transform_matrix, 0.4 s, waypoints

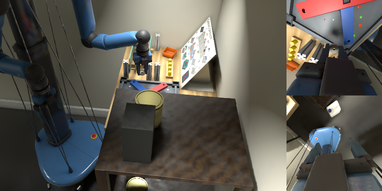R 233 -215 138, 14 0 -99, 0 -100 0, 94. L 399 293 127, 0 1 -100, -65 -76 0, 32. Base. Camera 1025 -688 1043, -39 62 -69, 84 55 2
right matrix: 0.990 0.003 0.144 0.233 0.003 -1.000 -0.001 -0.215 0.144 0.002 -0.990 0.138; gripper: 0.094
left matrix: 0.761 -0.649 -0.002 0.399 -0.649 -0.761 0.005 0.293 -0.005 -0.003 -1.000 0.127; gripper: 0.032
base: 0.000 0.000 0.000

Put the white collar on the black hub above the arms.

right matrix: 0.990 0.003 0.144 0.233 0.003 -1.000 -0.001 -0.215 0.144 0.001 -0.990 0.138
left matrix: 0.918 -0.396 0.006 0.461 -0.396 -0.918 -0.002 0.233 0.007 0.000 -1.000 0.131; gripper: 0.023
